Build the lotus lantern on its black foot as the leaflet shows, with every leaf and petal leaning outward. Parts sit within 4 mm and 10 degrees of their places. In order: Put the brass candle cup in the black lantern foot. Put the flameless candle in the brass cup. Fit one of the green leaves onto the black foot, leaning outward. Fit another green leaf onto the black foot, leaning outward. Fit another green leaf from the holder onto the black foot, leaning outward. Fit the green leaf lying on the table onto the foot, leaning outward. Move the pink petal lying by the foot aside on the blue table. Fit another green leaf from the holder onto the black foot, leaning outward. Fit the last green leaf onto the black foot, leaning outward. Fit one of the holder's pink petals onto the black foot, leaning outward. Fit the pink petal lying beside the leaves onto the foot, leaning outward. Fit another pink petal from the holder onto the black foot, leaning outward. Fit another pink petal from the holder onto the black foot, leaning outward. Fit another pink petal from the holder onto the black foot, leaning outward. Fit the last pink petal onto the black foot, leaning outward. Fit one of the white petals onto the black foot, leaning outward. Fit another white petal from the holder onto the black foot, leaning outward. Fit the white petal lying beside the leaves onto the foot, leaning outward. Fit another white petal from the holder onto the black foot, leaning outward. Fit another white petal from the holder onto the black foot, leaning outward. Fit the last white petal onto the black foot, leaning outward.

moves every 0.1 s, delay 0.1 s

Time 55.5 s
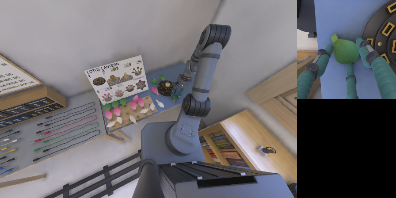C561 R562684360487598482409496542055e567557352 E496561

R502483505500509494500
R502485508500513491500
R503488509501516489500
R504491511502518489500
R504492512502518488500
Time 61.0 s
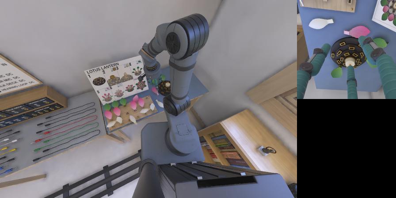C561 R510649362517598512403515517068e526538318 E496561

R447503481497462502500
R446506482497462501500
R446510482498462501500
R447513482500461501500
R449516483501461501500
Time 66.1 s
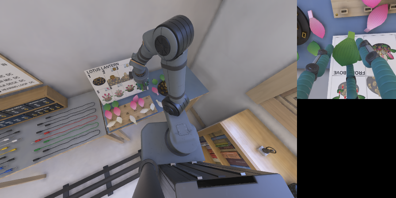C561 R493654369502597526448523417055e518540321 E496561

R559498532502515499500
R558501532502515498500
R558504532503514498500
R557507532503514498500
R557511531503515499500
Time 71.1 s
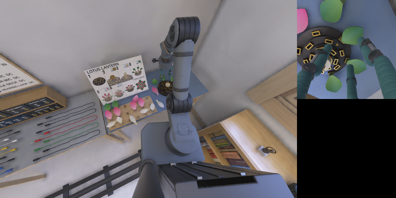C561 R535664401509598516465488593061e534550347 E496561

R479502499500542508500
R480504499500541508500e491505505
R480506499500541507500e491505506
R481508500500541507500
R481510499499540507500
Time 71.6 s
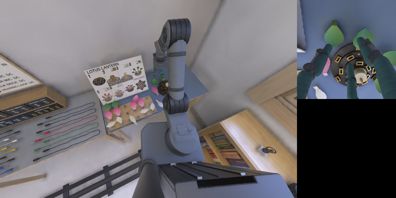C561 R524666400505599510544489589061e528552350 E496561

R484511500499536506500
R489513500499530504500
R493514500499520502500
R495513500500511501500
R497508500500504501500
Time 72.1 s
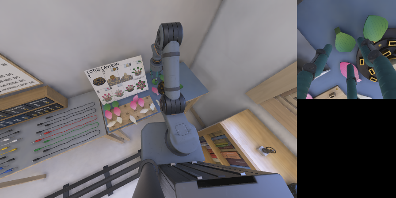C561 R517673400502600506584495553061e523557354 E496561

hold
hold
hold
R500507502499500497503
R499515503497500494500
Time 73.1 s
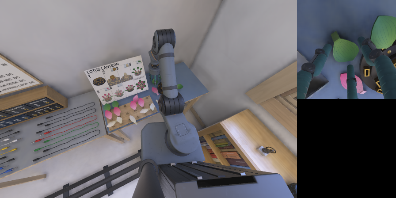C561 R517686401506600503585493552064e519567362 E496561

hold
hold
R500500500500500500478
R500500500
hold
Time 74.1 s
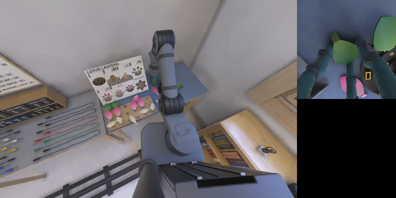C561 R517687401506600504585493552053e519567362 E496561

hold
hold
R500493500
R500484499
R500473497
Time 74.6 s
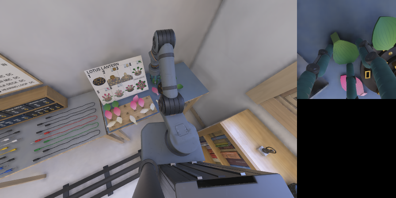C561 R517685401506600504585493552053e519566361 E496561

R503467492499500499500
R511471474494500498500
R519479456489500496500
R526486447487500495500
R531491445485499494500
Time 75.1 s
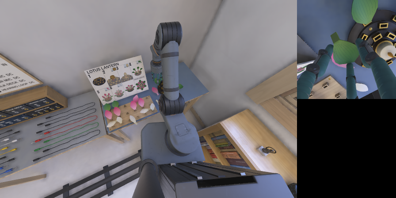C561 R523671388510599495585494553053e521556352 E496561

R535493447483499494500
R539494451482500493500
R544496457479500492500
R546499466477500491500
R540505484479500492500
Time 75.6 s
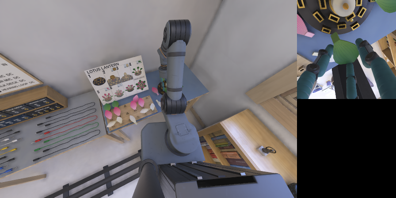C561 R543667363521591464584502554053e529553351 E496561

R530510498483500493500
R517514503490499495500
R508515503
R502510501
R501503500500500500500
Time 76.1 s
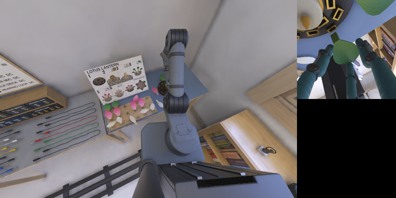C561 R555673361529579447584506554053e534567364 E496561

R500500500
hold
R500501501
R500503501501500500500
R501506501
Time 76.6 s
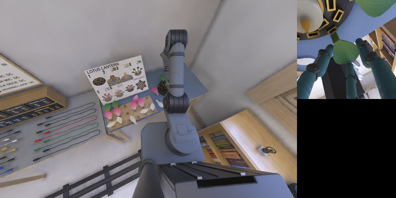C561 R555674361529579447584506554053e534568365 E496561

R500506500
R500505501
R500505501
R500505500
hold
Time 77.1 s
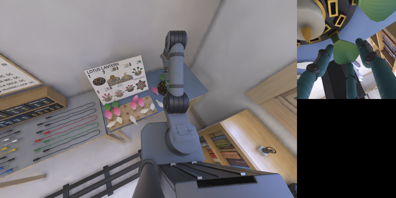C561 R555677362529580447584505554053e534570367 E496561

hold
hold
R500503500502499501500
R500506499503499501513
R500504500502499501500
R500501500
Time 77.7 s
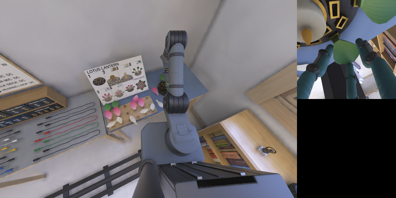C561 R555679361529581449583505555055e534569366 E496561

hold
hold
hold
R496492505501499501500
R490482510502497503500
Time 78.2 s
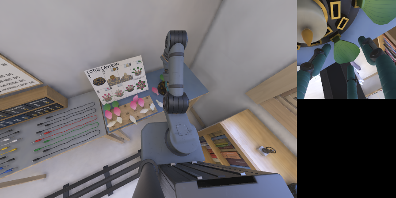C561 R555678361528582450583505555066e534569366 E496561

R478474515504490508500
R467473517506482512504
R456479518508476515500
R450488519510472517505
R448503519512470516500
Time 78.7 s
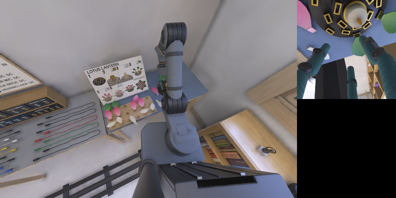C561 R535666371522593471556513582072e525555352 E496561

R451516518512470513500
R462524514510476510500
R475527510508482507500
R488525506505489504500
R494520502503495502500
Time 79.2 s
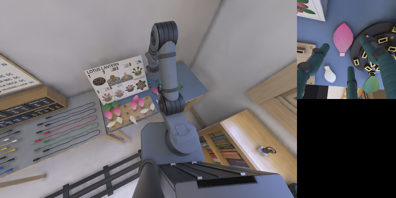C561 R517677378514599494517504599072e516555351 E496561

R498512500
R500504500
R501501500500500501500
hold
hold
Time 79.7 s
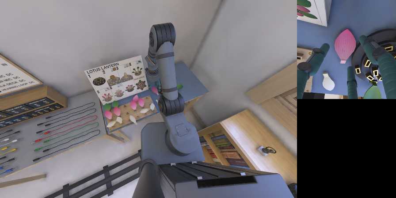C561 R517681378513599495515503599072e515557352 E496561

R501507500
R501513499500499500500
R501514499
R501510499
R501505500
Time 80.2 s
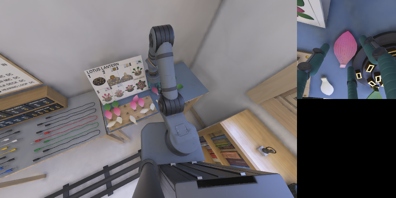C561 R517686378513599495514503599072e515559355 E496561

hold
hold
R500500500500500500472
hold
hold
hold
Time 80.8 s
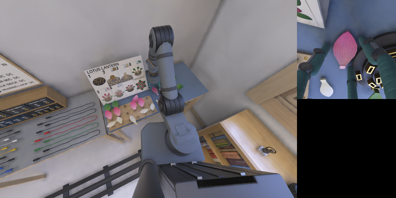C561 R517686378513599495514503599063e515560356 E496561

hold
hold
hold
hold
hold
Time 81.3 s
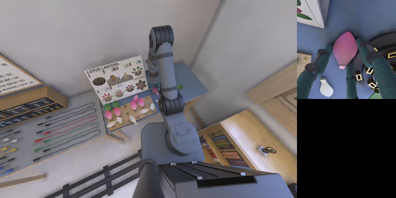C561 R517686378513599495514503599056e515560356 E496561

hold
R500492500
R502483500
R508473502
R516465506
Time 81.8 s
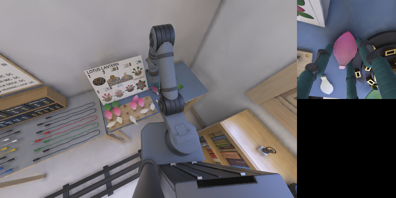C561 R518683378513599495514503599056e516558353 E496561

R528460511
R539459514
R548464517500499499500
R554472520
R557484522
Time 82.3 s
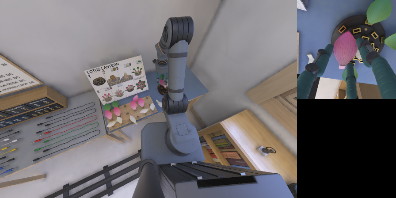C561 R534662384513599496513502599056e530548345 E496561

R559495523
R560508523500499499500
R557518522
R552529520
R547537518
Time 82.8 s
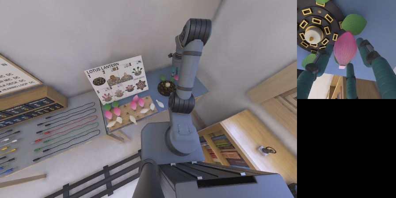C561 R568663397513599495512503599056e552556355 E496561

R536540514502499498500
R525538510
R514531506
R506522503
R502511502
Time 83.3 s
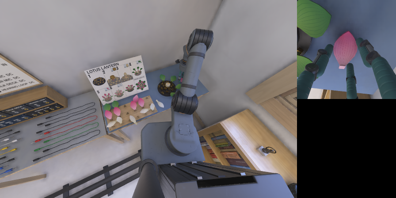C561 R582681402515599496511503599056e560568364 E496561

hold
R499500500
hold
hold
hold
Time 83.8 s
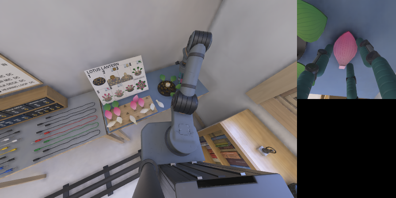C561 R583684403515599497511502599056e561569365 E496561

R500504500
R500507500500500500517
R500506500
hold
hold
hold
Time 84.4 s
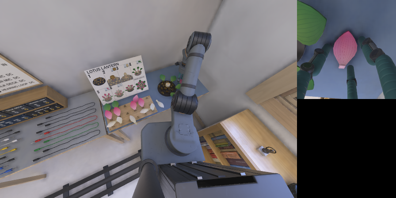C561 R583686403515599497511502599070e561571365 E496561

hold
hold
hold
hold
hold
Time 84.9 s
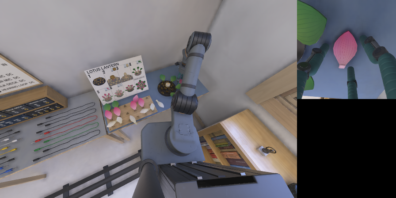C561 R583686403515599497511502599073e561571365 E496561

hold
R498492500
R493482498500499500500
R484474494499494501500
R474470490497488502500
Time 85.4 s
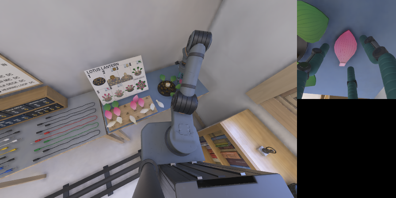C561 R581682402515599497511501599073e560568364 E496561

R464466486496483503500
R456464482496479504500
R451465479496478504500
R448468477495478504500e477478474
R446472477495478504500
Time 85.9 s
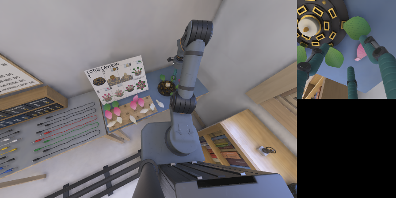C561 R561664394511599497478506597073e548553352 E496561

R446475476496478504500
R444477476496478504500
R443480475496478505500
R442484475496478505500
R442486475496478504500
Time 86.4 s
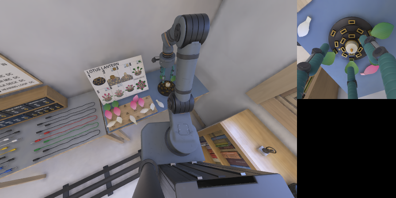C561 R529649380506600494437508577073e533543335 E496561

R440489475497477504500
R440492475497478505497
R440494475497478505500
R440497475498478505500
R440500474498478505500
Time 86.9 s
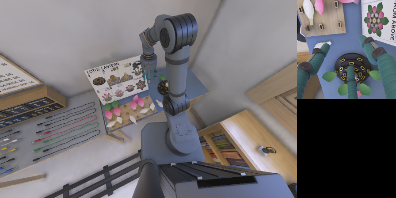C561 R500645368503600492412506547070e522541329 E496561

R441503475498478506500
R441506475499477506500
R442509475499477506500
R442511476500478506500
R443514476500478506500
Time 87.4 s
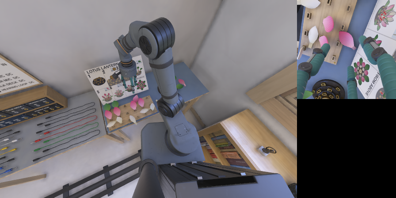C561 R465647352498599489400498502070e502545325 E496561

R443518476500477506500
R444522477500478507500
R445526478501477507500
R449529479501477507500
R455531482501479507500
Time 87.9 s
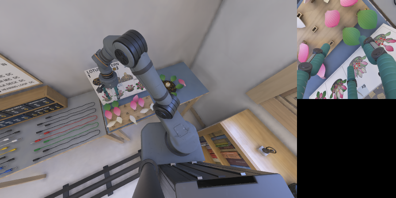C561 R438657340494599487407489464070e485552324 E496561

R464530485501482506500
R475525490501489505500
R485519495501495503500
R494511499
R498504500
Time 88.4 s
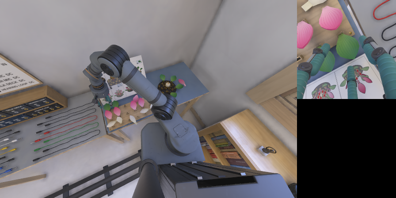C561 R421672333490598486422484440070e470563323 E496561

hold
hold
R500507500500500501500
R499515500501500501500
R499516499
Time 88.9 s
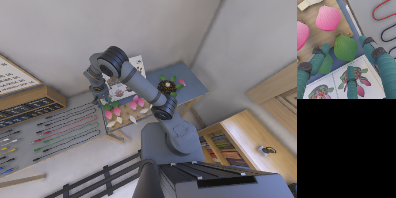C561 R420674332489598486422483440070e469564323 E496561

R499511499
R500506499
hold
hold
R500500500500500500472
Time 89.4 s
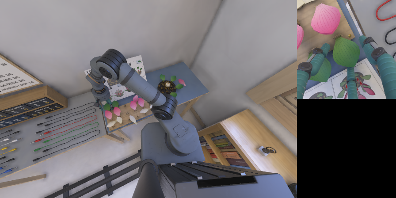C561 R420679332489598487422483440070e468566324 E496561

hold
hold
hold
hold
hold
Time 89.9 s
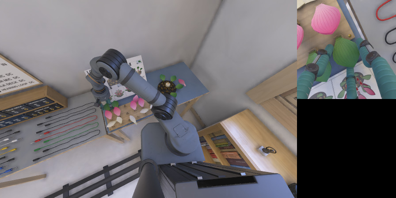C561 R420679332489598487422483439055e468566324 E496561

hold
hold
hold
hold
R500494501
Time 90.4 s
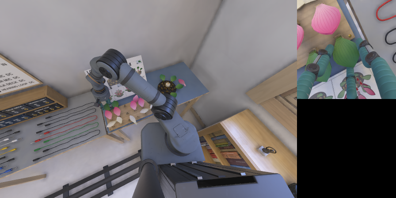C561 R420679332489598487422483439054e468566324 E496561

R500487502
R504481503500499501500
R512480505500497501500
R529482510500492500500
R545486515501486500500
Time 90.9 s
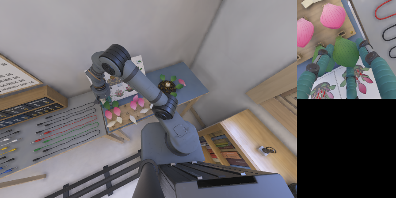C561 R423671334488598487425482437054e472562324 E496561

R556491520501483500500
R561494523501483500500
R562496526500483500500
R562497527500483499500
R561498529501483499500
